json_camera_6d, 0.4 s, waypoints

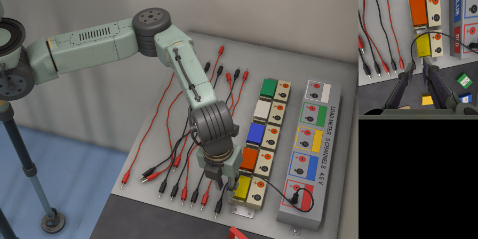R 108 153 1172, 18 61 78, 88 25 -40, 22. Base. Camera 1084, -1 -64 -77
{"arm": {"position": [0.108, 0.153, 1.172], "rotation": [0.438, -0.754, 0.490, 0.882, 0.254, -0.397], "gripper": 0.022}, "base": [0.000, 0.000, 0.000]}

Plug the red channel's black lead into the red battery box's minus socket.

{"arm": {"position": [0.097, 0.166, 1.192], "rotation": [0.307, -0.700, 0.644, 0.952, 0.229, -0.204], "gripper": 0.022}, "base": [0.000, 0.000, 0.000]}
